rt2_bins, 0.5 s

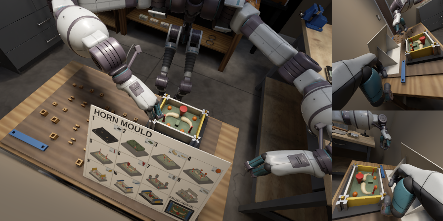R 779 -90 947, -11 22 -97, 66 74 9, 19, tips 24 31 133, 25 86 135, 9 54 93. L 930 301 957, 3 -13 -99, -26 96 -14, 8, tips 24 -38 133, 26 -79 135, 9 -54 93. Base. Camera 1135 -41 1494, -57 1 -82, -16 98 13

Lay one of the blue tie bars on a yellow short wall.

0 148 34 129 121 119 72 214 128 128 128 128 128 128 128 128 128 128 128 128 128 128 128 237 128 128 128 128 128 128 128 128 128 128 128 128
